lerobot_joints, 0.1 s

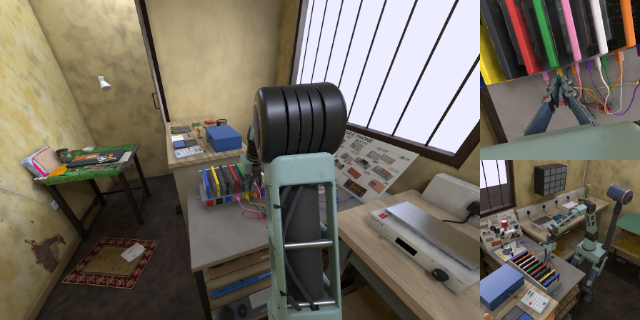R joints 3 18 -14 100 10 50 -22, 552 -116 932, 24 0 -97, 1 -100 0, 6. Torso joints 228. Base. Camera 6 107 1391, 83 -27 -48, -31 -95 0
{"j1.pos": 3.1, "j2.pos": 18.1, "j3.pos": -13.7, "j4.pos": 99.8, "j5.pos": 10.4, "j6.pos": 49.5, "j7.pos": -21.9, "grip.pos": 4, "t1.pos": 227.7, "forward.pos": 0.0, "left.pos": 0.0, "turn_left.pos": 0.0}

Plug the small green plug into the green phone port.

{"j1.pos": 3.1, "j2.pos": 18.6, "j3.pos": -13.6, "j4.pos": 99.1, "j5.pos": 10.5, "j6.pos": 49.7, "j7.pos": -21.8, "grip.pos": 0, "t1.pos": 227.7, "forward.pos": 0.1, "left.pos": 0.0, "turn_left.pos": 0.0}
